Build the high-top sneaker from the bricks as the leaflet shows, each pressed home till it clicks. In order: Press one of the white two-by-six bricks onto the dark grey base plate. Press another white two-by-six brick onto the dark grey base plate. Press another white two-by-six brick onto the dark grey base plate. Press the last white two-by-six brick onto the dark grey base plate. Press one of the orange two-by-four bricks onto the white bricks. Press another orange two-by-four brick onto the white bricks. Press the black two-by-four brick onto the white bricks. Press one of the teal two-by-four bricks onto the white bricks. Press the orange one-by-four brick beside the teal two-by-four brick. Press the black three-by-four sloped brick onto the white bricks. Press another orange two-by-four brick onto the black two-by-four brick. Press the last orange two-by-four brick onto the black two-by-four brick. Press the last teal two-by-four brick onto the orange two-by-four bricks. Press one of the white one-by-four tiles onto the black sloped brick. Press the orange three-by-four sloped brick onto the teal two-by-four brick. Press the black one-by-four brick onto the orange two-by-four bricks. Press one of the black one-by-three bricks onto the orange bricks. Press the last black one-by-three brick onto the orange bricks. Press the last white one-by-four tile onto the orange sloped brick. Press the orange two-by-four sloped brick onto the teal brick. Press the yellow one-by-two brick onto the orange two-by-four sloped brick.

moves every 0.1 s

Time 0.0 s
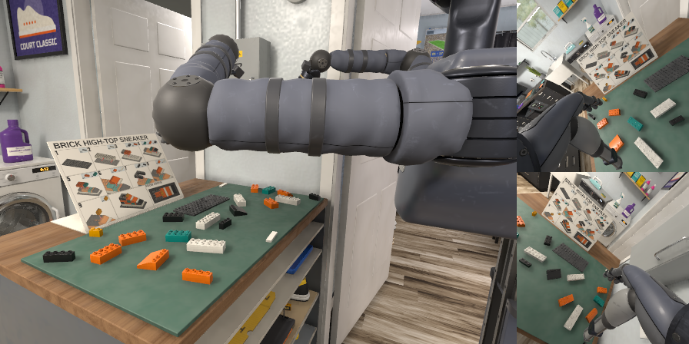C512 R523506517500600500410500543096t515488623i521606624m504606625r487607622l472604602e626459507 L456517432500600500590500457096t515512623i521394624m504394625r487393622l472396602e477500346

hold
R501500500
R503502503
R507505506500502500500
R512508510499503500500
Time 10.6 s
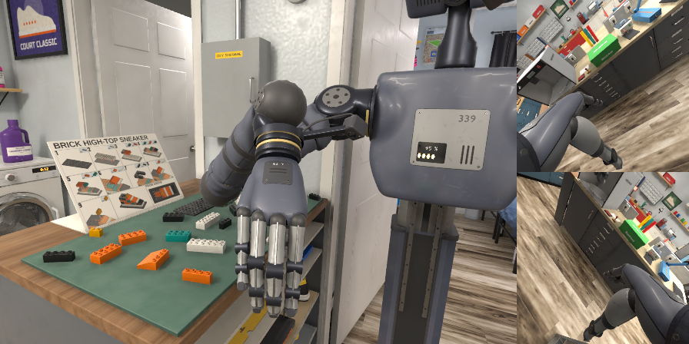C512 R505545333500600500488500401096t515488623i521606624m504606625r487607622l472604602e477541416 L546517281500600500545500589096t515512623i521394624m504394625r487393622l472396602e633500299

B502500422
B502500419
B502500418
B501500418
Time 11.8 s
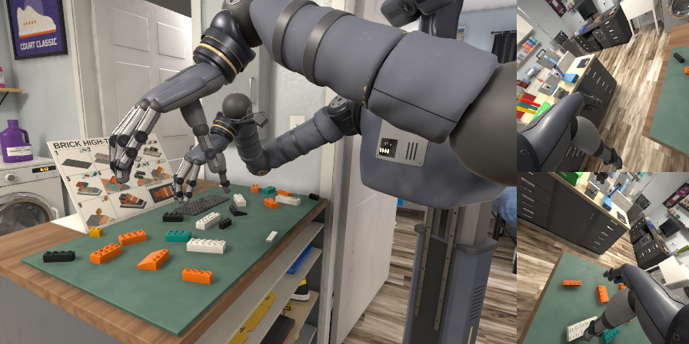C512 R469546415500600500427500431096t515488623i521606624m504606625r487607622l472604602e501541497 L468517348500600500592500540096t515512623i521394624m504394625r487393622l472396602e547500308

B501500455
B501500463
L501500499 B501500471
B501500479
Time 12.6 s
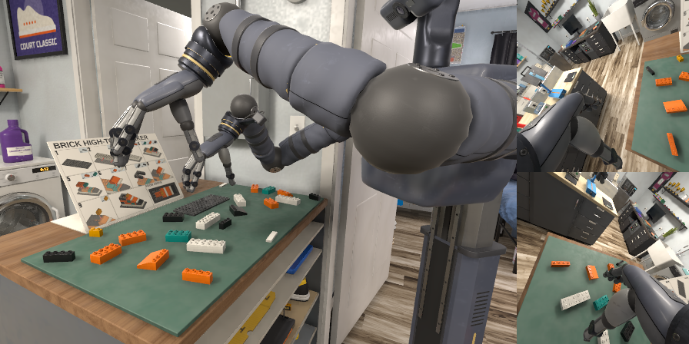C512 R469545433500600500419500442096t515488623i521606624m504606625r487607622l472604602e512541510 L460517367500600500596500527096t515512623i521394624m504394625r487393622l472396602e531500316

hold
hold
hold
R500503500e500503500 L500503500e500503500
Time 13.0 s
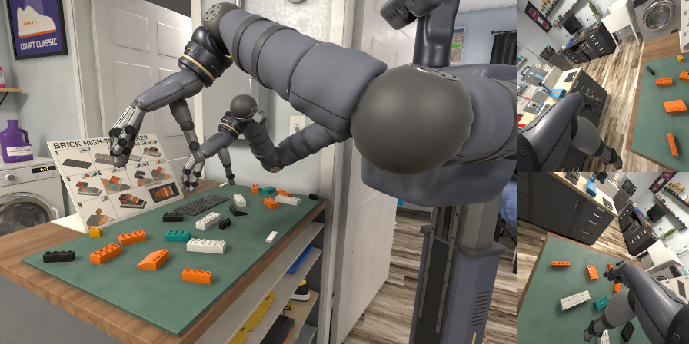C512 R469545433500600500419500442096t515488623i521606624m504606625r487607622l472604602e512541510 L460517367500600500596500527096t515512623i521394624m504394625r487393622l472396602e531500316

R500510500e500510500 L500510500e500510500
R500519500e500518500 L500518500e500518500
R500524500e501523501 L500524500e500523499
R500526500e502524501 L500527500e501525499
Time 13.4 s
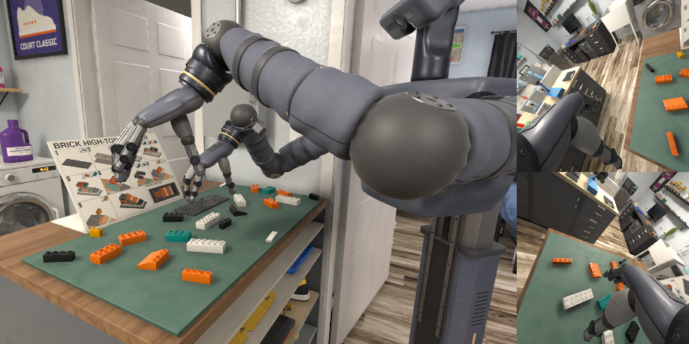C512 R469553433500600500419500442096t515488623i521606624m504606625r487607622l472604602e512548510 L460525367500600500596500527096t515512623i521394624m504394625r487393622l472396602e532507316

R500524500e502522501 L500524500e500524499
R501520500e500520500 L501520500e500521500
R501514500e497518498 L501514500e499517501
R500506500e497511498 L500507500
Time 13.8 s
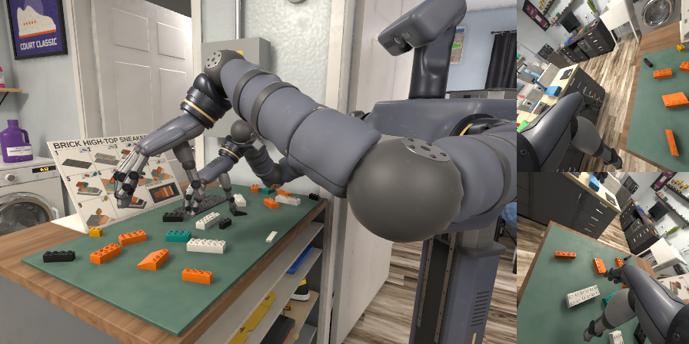C512 R469562433500600500419500442096t515488623i521606624m504606625r487607622l472604602e512558510 L460534367500600500596500527096t515512623i521394624m504394625r487393622l472396602e532516316

hold
hold
hold
hold
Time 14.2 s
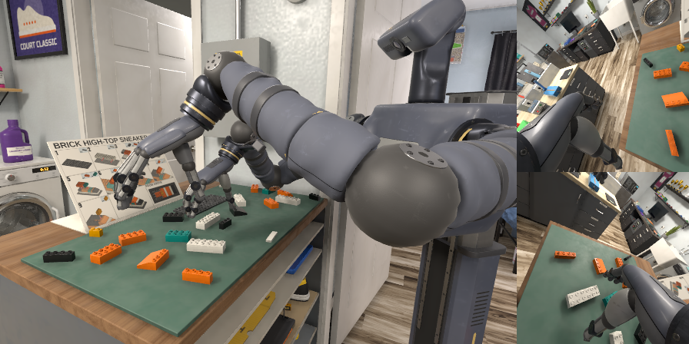C512 R469562433500600500419500442096t515488623i521606624m504606625r487607622l472604602e512558510 L460534367500600500596500527096t515512623i521394624m504394625r487393622l472396602e531517316

hold
Rr500499500
Ri501500500m501500500r500480501l501492504
Ri502500500m502500500r501448487l503463506
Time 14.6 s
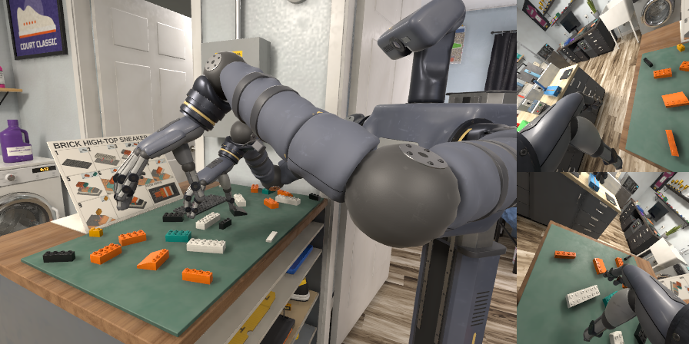C512 R469562433500600500419500442096t515488623i522605624m504606625r487595623l472600605e512558510 L460534367500600500596500527096t515512623i521394624m504394625r487393622l472396602e531517316

Rr502437457l507439486
Ri502500500r502456447l507445457
Rr502484459l505472452
Rr501498486l501496471
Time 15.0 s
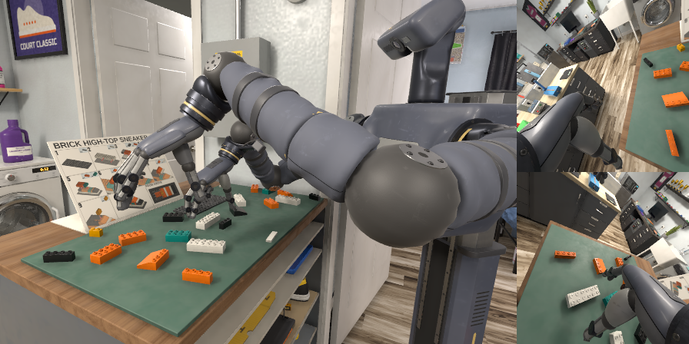C512 R469562433500600500419500442096t515488623i524605624m506606625r490540570l479538565e512558510 L460534367500600500596500527096t515512623i521394624m504394625r487393622l472396602e531517316

Rr500500498l500501493
R500500501500501500500t500504501i500493501m500496500r500501497l500500497
R499500508500504500500i500492501m500495500l500500498
R499501519500508500500t500504501i500493501m500495500
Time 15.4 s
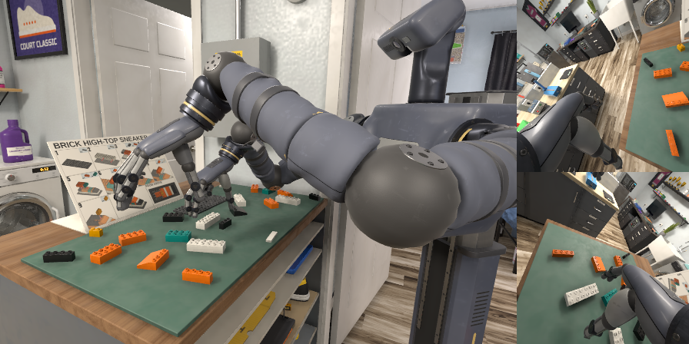C512 R468562435500600500416500445094t515491624i524598625m506602625r490540567l479539560e512558511 L460534367500600500596500527096t515512623i521394624m504394625r487393622l472396602e531517316

R498501533500514500500t500507501i500495500m500495500r500500499
R497501545500520500500i500495500m500495500
R496501553500524500500t500505500m500495500
R496502556500525500500t500503500i500496500m500495500
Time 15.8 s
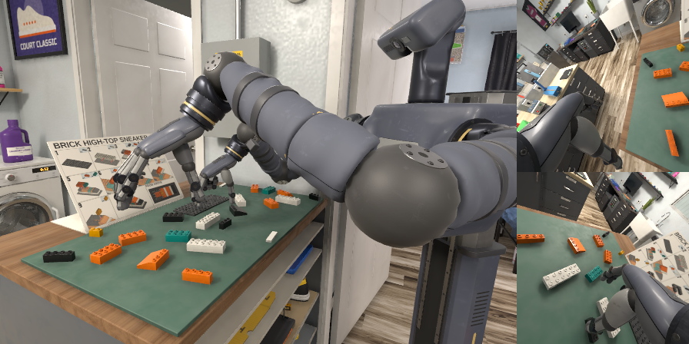C512 R467563455500600499404500474082t515498625i524593625m506597625r490540566l479539560e521556523 L460534367500600500596500527096t515512623i521394624m504394625r487393622l472396602e531517316

R496502557500525500500t500503500i500495500m501495500
R495502558501526500500t500504500m501495500
R495502558501526500500i500496500m500495500
R495503557501526500500t500503500i500495500m500495500
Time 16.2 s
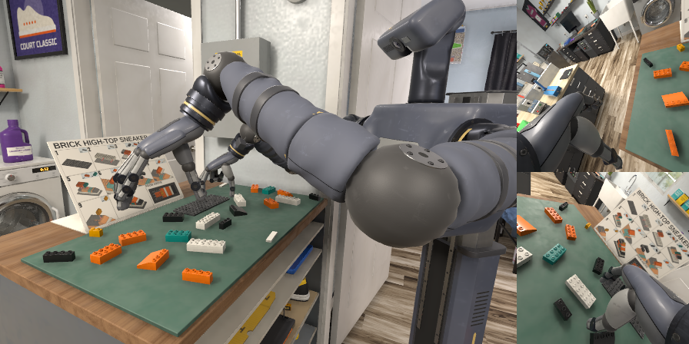C512 R466564481500600500401500512072t515502625i524587625m506590625r490540566l479539560e534549536 L460534367500600500596500527096t515512623i521394624m504394625r487393622l472396602e531517316

R495504557501526500500t500503500m500495500
R496504558500526500500t500503500i500495500m500495500e522492513
R496504558500525500500t500503500i500495500m500495500
R496504558501525499500t500503500i500495500m500495500
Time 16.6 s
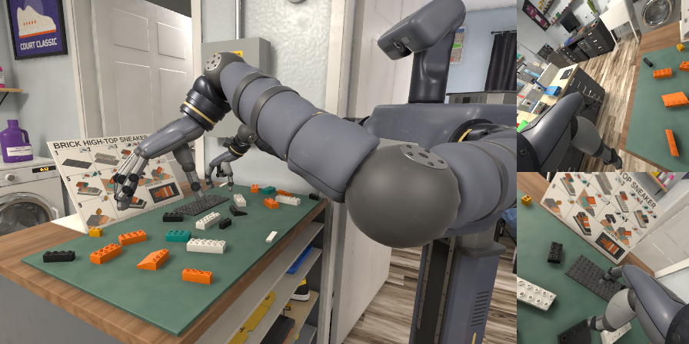C512 R464565506499600499413500549063t515505625i524581625m506584625r490540566l479539560e544545543 L460534367500600500596500527096t515512623i521394624m504394625r487393622l472396602e531517316

R495505558501526499500t500504500i500495500m500495500
R495506557501526500500i500495500m500495500
R496507557501526500500t500504500i500495500m500495500
R496506558501526500500t500504500i500495500m500495500
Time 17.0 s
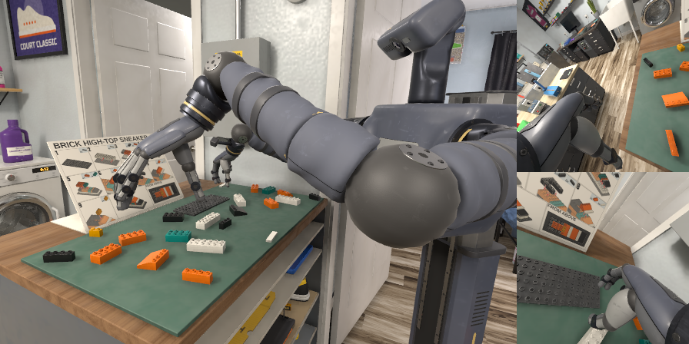C512 R462568531500600500438500579052t515509625i524575626m506578625r490540566l479539560e548547543 L460534367500600500596500527096t515512623i521394624m504394625r487393622l472396602e531517316

R495507558500526500500t500504500i500495500m500495500e498496501
R495508557500526499500t500505500i500495500m500495500
R496507557501526499500t500505500i500495500m500495500
R496508557501526500500t500505500i500495500m500495500
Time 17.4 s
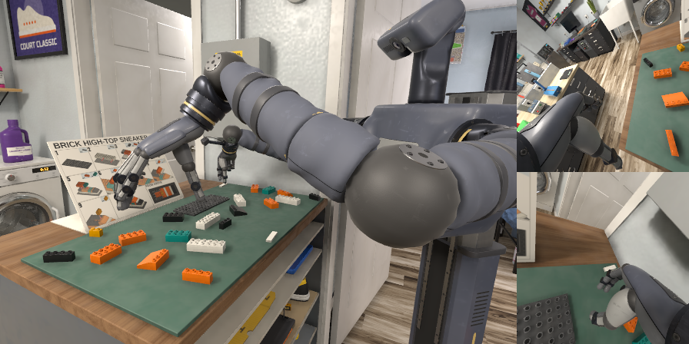C512 R461570557500600500473500596041t515515625i524569626m506572625r490540566l479539560e546544543 L460534367500600500596500527096t515512623i521394624m504394625r487393622l472396602e531517316

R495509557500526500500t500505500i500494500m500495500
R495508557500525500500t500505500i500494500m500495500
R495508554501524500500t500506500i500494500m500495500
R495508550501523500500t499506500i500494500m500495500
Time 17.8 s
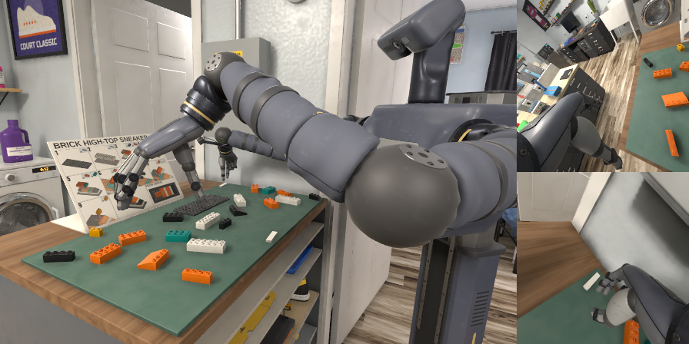C512 R459574581500600500510500599028t516521625i524562626m506566625r490540566l479539560e537541541 L460534367500600500596500527096t515512623i521394624m504394625r487393622l472396602e531517316

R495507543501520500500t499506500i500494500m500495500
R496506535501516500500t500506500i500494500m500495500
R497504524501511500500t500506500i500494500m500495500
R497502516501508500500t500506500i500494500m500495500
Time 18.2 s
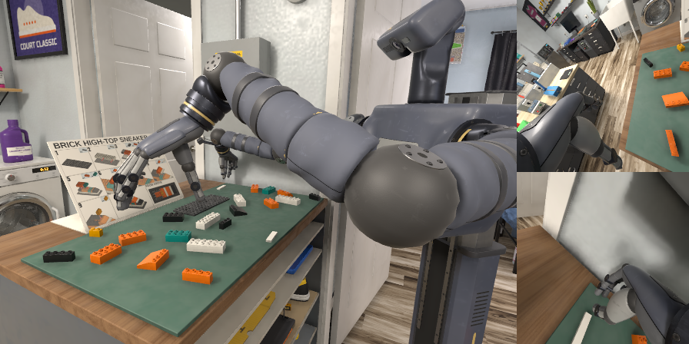C512 R459576596500600500532500595014t515528625i524555626m506560625r490540566l479539560e523538534 L460534367500600500596500527096t515512623i521394624m504394625r487393622l472396602e531517316

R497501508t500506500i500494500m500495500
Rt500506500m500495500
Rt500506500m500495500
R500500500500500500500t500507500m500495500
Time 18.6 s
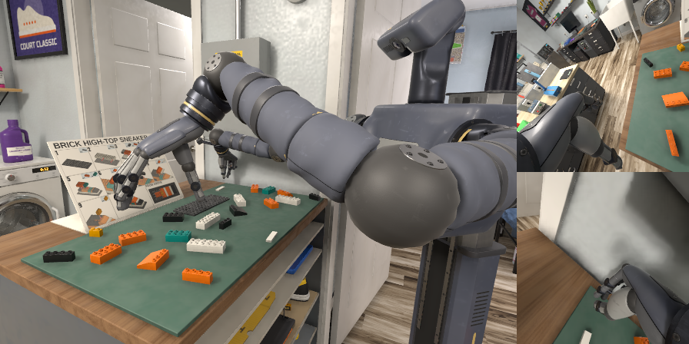C512 R458576597500600500534500594002t515535625i524550626m506554626r490540566l479539560e520536532 L460534367500600500596500527096t515512623i521394624m504394625r487393622l472396602e531517316

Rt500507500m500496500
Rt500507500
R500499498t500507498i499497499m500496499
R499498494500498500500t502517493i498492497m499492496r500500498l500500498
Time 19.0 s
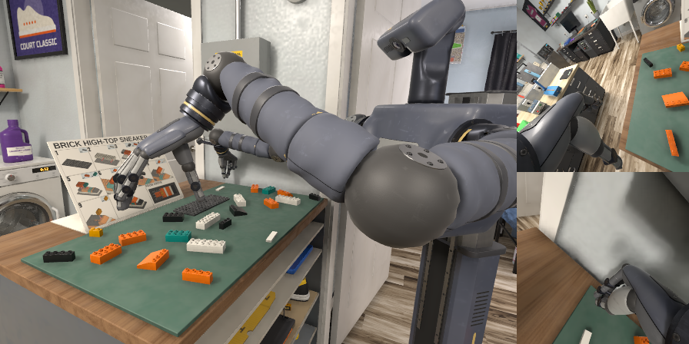C512 R458576596500600500534500594000t515541625i524550626m506550626r490540566l479539560e520536532 L460534367500600500596500527096t515512623i521394624m504394625r487393622l472396602e531517316

R499497488500496500500t502517493r500500497l501500497
R498496477500493500500t501513495i498494497m499494496r500500497
R497497468500491500500t501507497i498497498m500497498r500500497l501501497
R496500467500490500500t500501500i499499500m500499500r500500497
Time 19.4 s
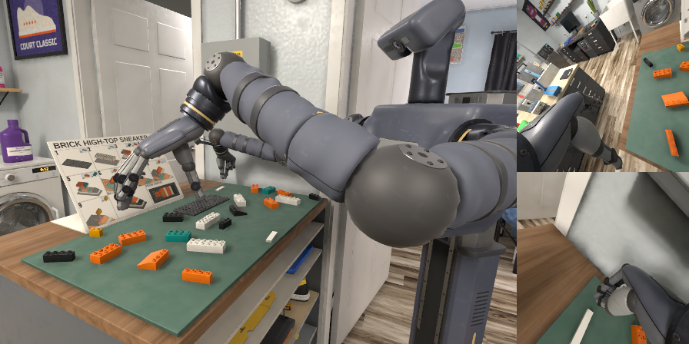C512 R457575586500600501523499597000t515543624i524550625m506550625r490540562l479540556e526540535 L460534367500600500596500527096t515512623i521394624m504394625r487393622l472396602e531517316

R497502471499491500500t500502499i500499500m500499500r500500497l500500498
R498503479499494500500l500500498e509503504
R499503487499496500500t500503499m500499499r500501499l500501499e505501503
R499502493t500503499i499498499l500501500e502501501
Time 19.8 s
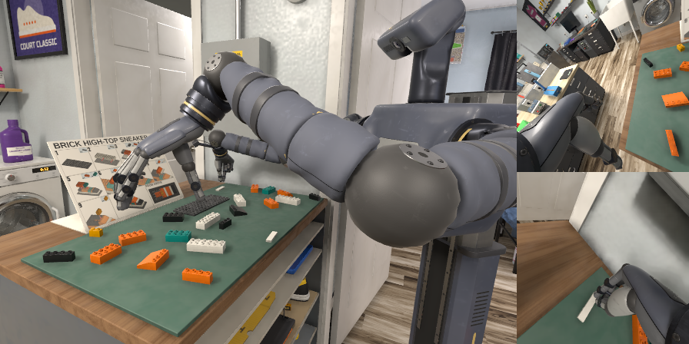C512 R456576578500600500515500599000t515542624i524550626m506550625r490541560l479540554e530543537 L460534367500600500596500527096t515512623i521394624m504394625r487393622l472396602e531517316

R500501497500499499500t501504499m500498499l500500501
hold
hold
R500508500
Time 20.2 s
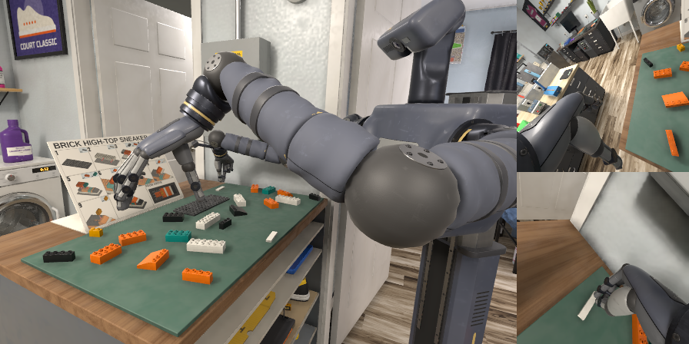C512 R455577577500600500514500599000t515542624i524550625m506550625r490541560l479540555e530543537 L460534367500600500596500527096t515512623i521394624m504394625r487393622l472396602e531517316

R500516500
R500517500
R500513500
R500510500
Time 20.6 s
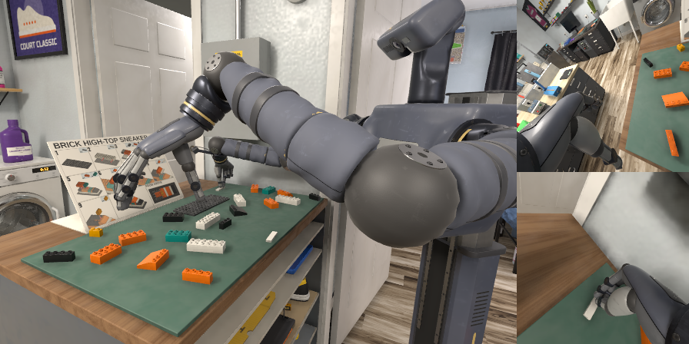C512 R455583577500600500514500599000t515542624i524550625m506550625r490541560l479540555e531545536 L460534367500600500596500527096t515512623i521394624m504394625r487393622l472396602e531517316

R500506500
R500506498t502519492i497491496m499491495r500500501
R498507496t505533482i495483492m498484490r499500500 L499500501
R497506492t507540474i493478488m498480486r499501498l500501498
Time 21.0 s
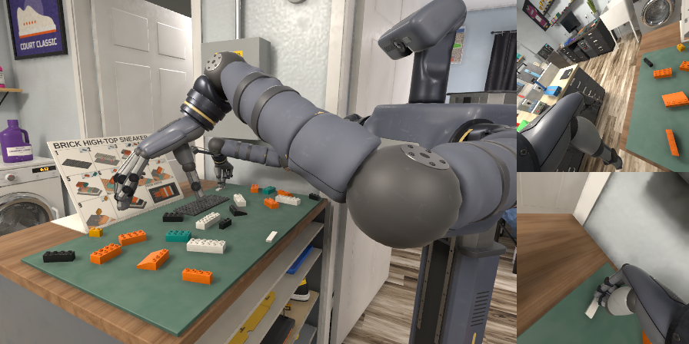C512 R455584576500600501514499599000t515547622i524551626m506548624r490541561l479540555e531546536 L460534367500600500596500527096t515512623i521394624m504394625r487393622l472396602e531517316

R496505488
R493505483t506534477m498482488r500501497
R491505479l500501498
R491504478t505531480i494482490m498484489r500501498
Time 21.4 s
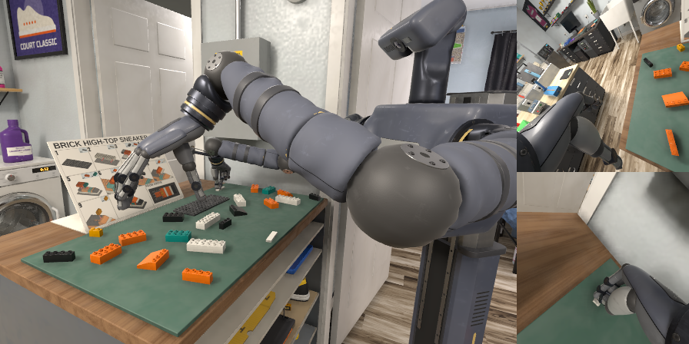C512 R452584569500600501514499599000t515549621i524549625m506548623r490542557l478541552e528547534 L460534367500600500596500527096t515512623i521394624m504394625r487393622l472396602e531517316

R491504479t505530481i494482491m498484490
R492504481t505531480i494482490
R494501486m498484490
R497500490t504528483i495482491m498485491
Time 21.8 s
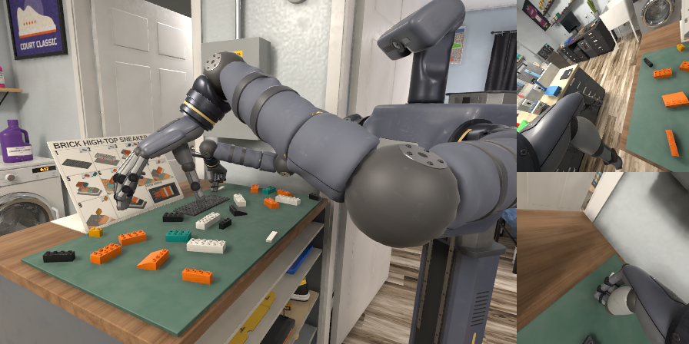C512 R449585562500600500514500599000t515549622i524550625m506548624r490543557l478542551e525550531 L460534367500600500596500527096t515512623i521394624m504394625r487393622l472396602e531517316

R498500493t505529481i494481490m498485490
R499498497
R500495499t505529482i494482491
R500490500t504528484i494483492m498486491r500501499l500500499
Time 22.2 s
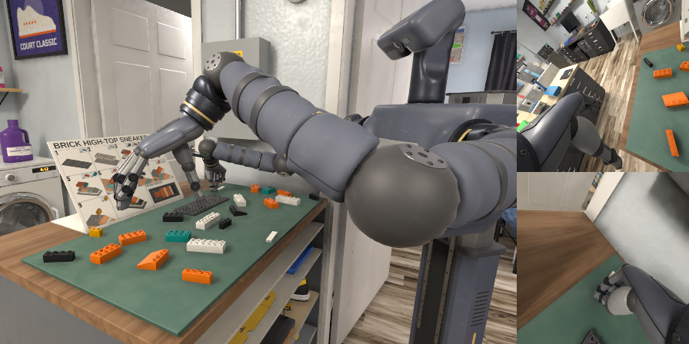C512 R449583561501600500514500599000t516549621i525549625m506548624r490543557l478542551e525550530 L460534367500600500596500527096t515512623i521394624m504394625r487393622l472396602e531517316

R500485500t502520488i496488494m498490494r500501498l500501498
R500482500t501512493i497492497m498494497r500501498
R500483500t499502498i498497499m497498500r500501498l500501498
R501490500t498501498i497499500m497500500r500501498
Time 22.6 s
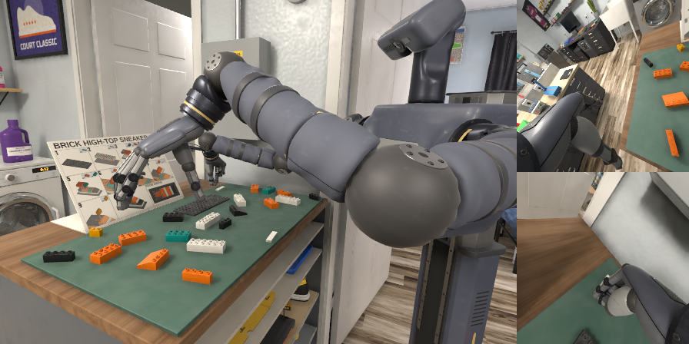C512 R449577561500600500514500599000t515547621i526549625m504547624r490544554l477543549e524547531 L460534367500600500596500527096t515512623i521394624m504394625r487393622l472396602e531517316

Rt499495501i499501501m500503502r500501499
Rt499497500r500499502l501499502
Rr500498504l501498504
R500499500r500498505l501498504
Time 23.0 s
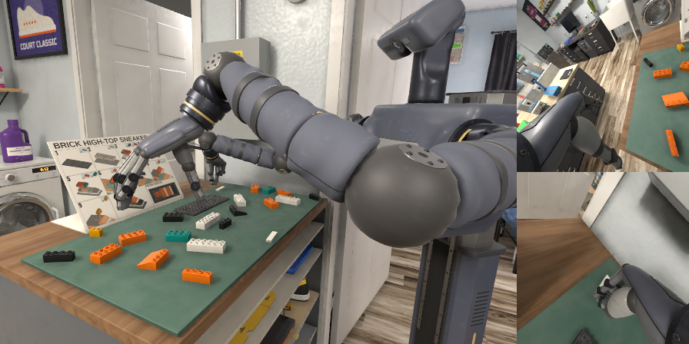C512 R449576561500600500514500599000t515544622i525549625m504549625r490542557l478542551e524547531 L460534367500600500596500527096t515512623i521394624m504394625r487393622l472396602e531517316

R500496500t500499500l501498503e501494502 L500497500e500496500
R500491500r500499502l501499502e501489502 L500491500e500491500
R500485500e501485501 L501485500e500485500
R500480500r500500501l500500501e500482500 L501480500e500482500
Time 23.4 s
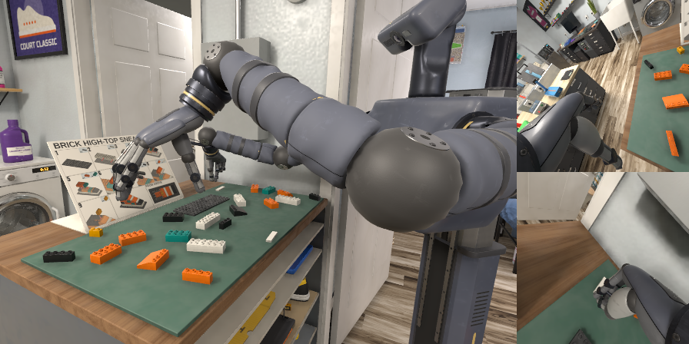C512 R449571561500600500514500599000t515543622i525549625m504550626r490541559l479540554e524543531 L460529367500600500596500527096t515512623i521394624m504394625r487393622l472396602e531513316

R500477500e500480500 L500476500e499479501
R500478500e500481500 L500478500e500480501
R500482500m501500499e500483500 L501483500e500483500
R500484500e501484500 L500485499e500484500
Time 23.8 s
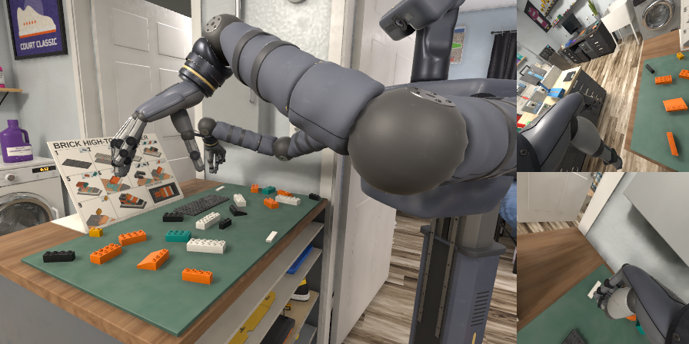C512 R449562561500600500514500599000t514543622i525549625m505550625r490542560l478540554e523534531 L460520367500600500596500527096t515512623i521394624m504394625r487393622l472396602e531505316

R500484500e501484500 L500484499e500483500
R501483500m500499500e501484500 L500483500e500483500
R501482499e501483500 L501482500e500483500
R500482499e500482500 L501482500e500483500
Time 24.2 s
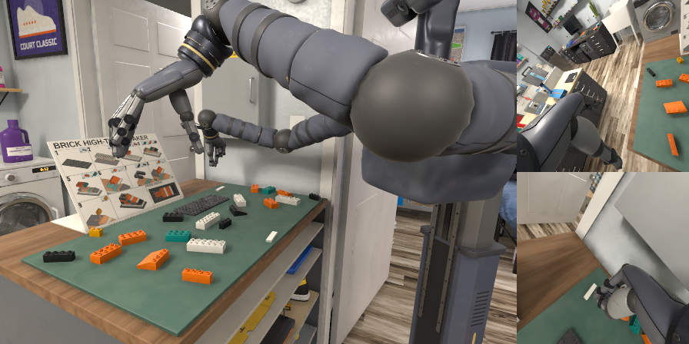C512 R449555561500600500514500599000t514543622i525549625m505550625r490542560l478540554e524527531 L460512367500600500596500527096t515512623i521394624m504394625r487393622l472396602e531497316

R500483500e500483500 L500483500e500483500
R500484500e501484500 L500485500e500484500
R500484500t500501500e501484500 L500484500e500484500
R500484500i500501500e500484499 L500484500e500484500
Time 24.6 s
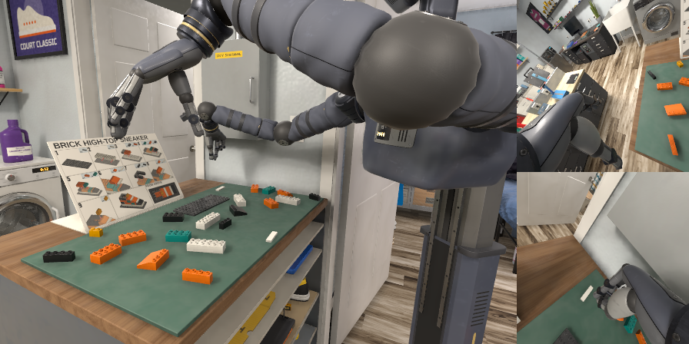C512 R449548561500600500514500599000t514543622i525549625m505550625r490542560l478540554e524520531 L460505367500600500596500527096t515512623i521394624m504394625r487393622l472396602e531490316

R500482500e500482499 L500482500e500482500
R500480500i500501500e500480500 L501480500e500480500
R500481500e501481500 L501481500e500481500
R501481500e501481500 L500481499e500481500
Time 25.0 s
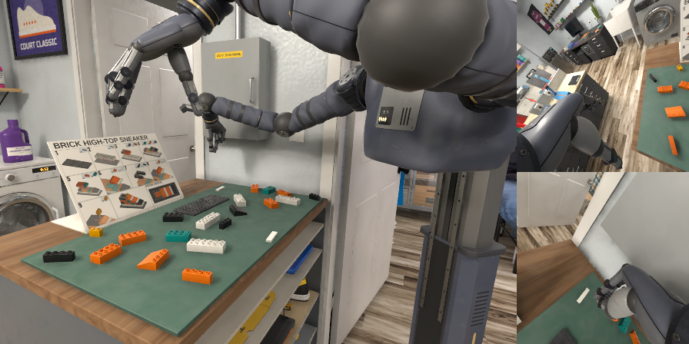C512 R449539561500600500514500599000t514543622i524548625m505550625r490542560l478540554e523511531 L460497367500600500596500527096t515512623i521394624m504394625r487393622l472396602e531482316

R500481500e501480500 L500481499e500480500
R500484500e501481500 L500484500e501482499
R500490500e501487500 L500491500e501488499
hold
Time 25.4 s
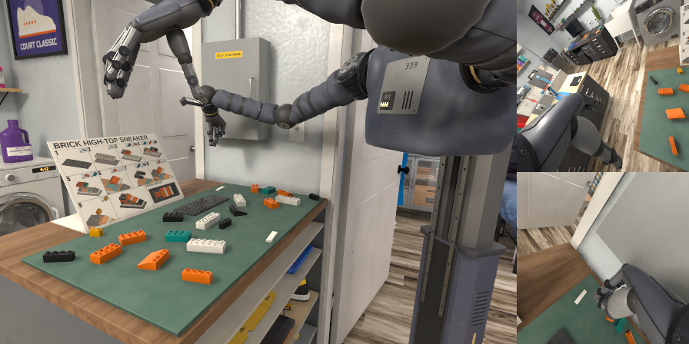C512 R449534561500600500514500599000t514543622i524548625m505550625r490542560l478540554e524504531 L460492367500600500596500527096t515512623i521394624m504394625r487393622l472396602e531474316

L500499500
Rt500501500
hold
Ri501502501
B501500501
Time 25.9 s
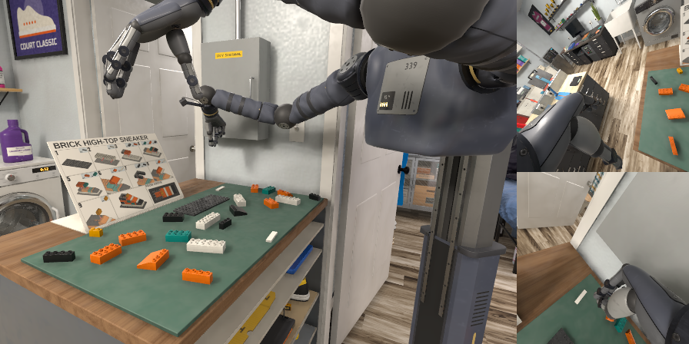C512 R449534561501600500514500599000t514543622i524548625m505550625r490542560l478540554e524504531 L460491367500600500596500527096t515512623i521394624m504394625r487393622l472396602e531474316

B504500511
R500499499m500499499 B510500528
R498500497 L499501497 B517501546
R496500495 L498502494 B522501557
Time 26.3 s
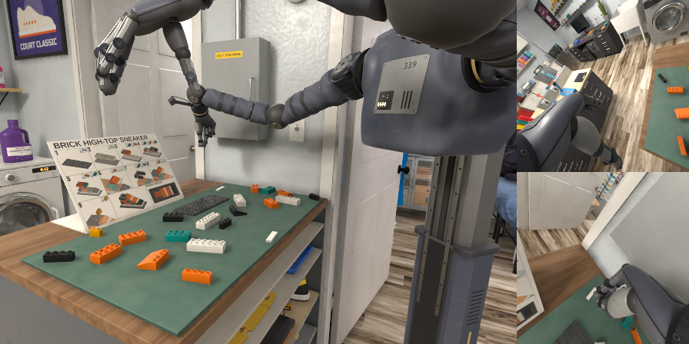C512 R435534549500600500507500600000t514543622i525550626m505550625r490542560l478540554e512504524 L461491356500600499594500534096t515512623i521394624m504394625r487393622l472396602e536474309

B525501563
R499499497 B525501563
Ri500499500 B522501557
B517501545
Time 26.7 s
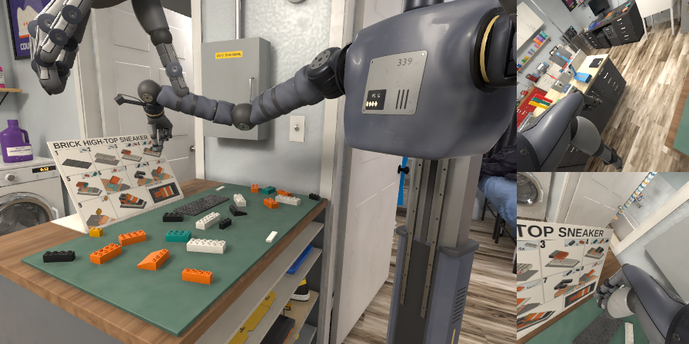C512 R403534510501600501488500599000t514543622i525550626m505550625r490542560l478540554e484504501 L464492325500600500586500551096t515512623i521394624m504394625r487393622l472396602e548474295

R503498503i499499500 B511500529
hold
R502499505 L500498504
R502500505
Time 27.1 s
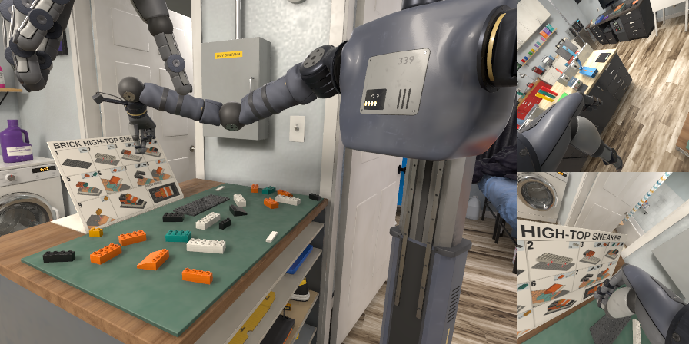C512 R397534499501600501483499599000t514543622i524549625m505550625r490542560l478540554e477504494 L467492318500600500583500555096t515512623i521394624m504394625r487393622l472396602e552474292

hold
hold
hold
hold
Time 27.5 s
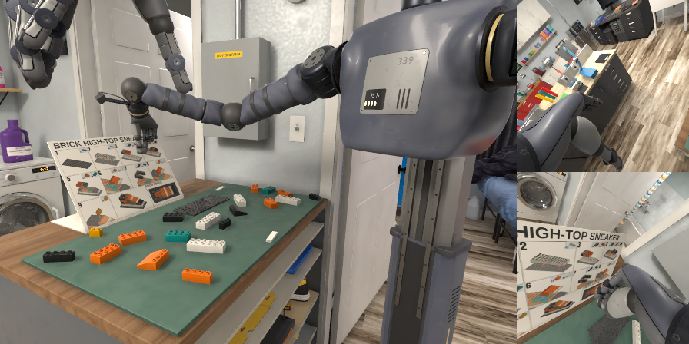C512 R397534500500600500483500599000t514543622i524549625m505550625r490542560l478540554e478504495 L467491319500600500583500555096t515512623i521394624m504394625r487393622l472396602e551474292

hold
hold
hold
R508502504500501500500t500499500m500499500
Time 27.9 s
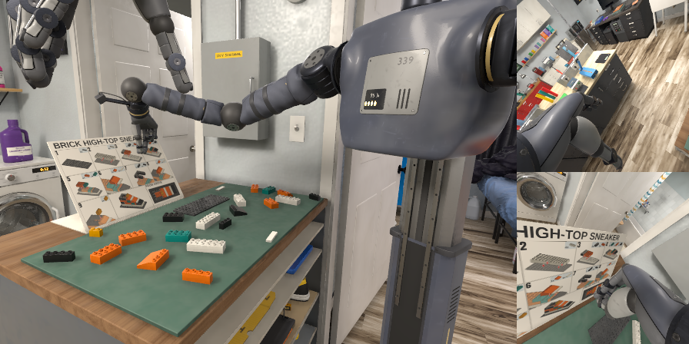C512 R397534500500600500483500599000t514543622i524549625m505550625r490542560l478540554e478504495 L467491319500600500583500555096t515512623i521394624m504394625r487393622l472396602e551474292

R517504509500503500500t500493501i501506501m500505501r500500502l501500502
R529508517500505500500t500482501i501516502m500517501r500500503l500500502
R539510524500507500500t500477501i501523501m500522501r500501503
R545512525500508500500m501518500r500500502l500500502e535508530
